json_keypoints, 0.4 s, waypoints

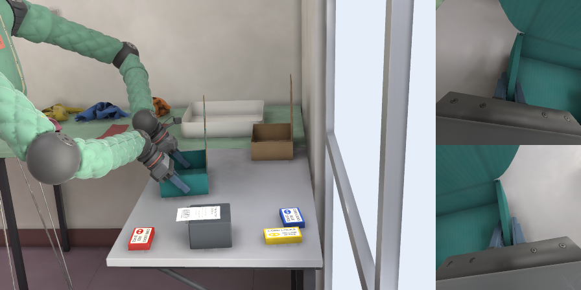R 684 -65 30, 66 4 -75, 6 -100 1, 15. L 669 159 27, 63 4 -78, 7 -100 0, 10. Base. Camera 861 -1735 736, -4 95 -32, 100 2 -5
{"right": {"points": [604.1, -69.2, 119.6, 682.8, -47.3, 30.0, 685.0, -82.1, 30.2]}, "left": {"points": [593.9, 154.3, 120.7, 670.3, 144.7, 27.5, 668.3, 174.1, 27.5]}, "base": [0.0, 0.0, 0.000]}

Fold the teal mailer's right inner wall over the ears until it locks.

{"right": {"points": [593.0, -68.4, 132.0, 676.1, -36.1, 47.2, 679.4, -90.5, 47.3]}, "left": {"points": [576.0, 155.9, 128.1, 665.4, 133.6, 46.3, 661.6, 189.0, 45.9]}, "base": [0.1, 0.0, 0.000]}
